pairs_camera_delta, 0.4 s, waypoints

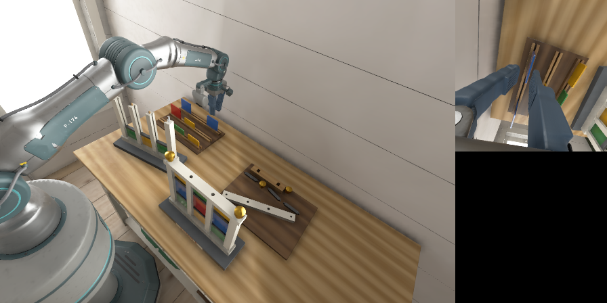R -70 -188 1029, -10 67 74, -63 53 -57, 22. Base. Camera 1500, 11 -67 -73

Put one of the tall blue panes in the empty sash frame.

position x=-6 y=+33 z=+38
